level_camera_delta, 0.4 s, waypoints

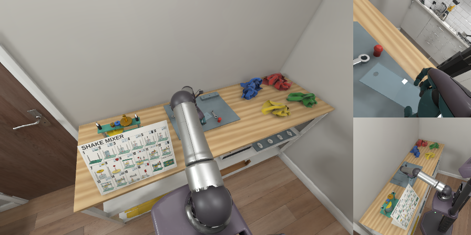R 155 787 646, 4 100 4, 60 1 -80, 32, tips 15 14 110, 16 77 108, 6 45 63, -10 43 56, -22 42 51. Base. Camera 833, 0 75 66, 100 0 0

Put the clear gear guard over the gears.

R475403493501451501485t500508498i501493498m500500501r500500501l500500500 B500500500
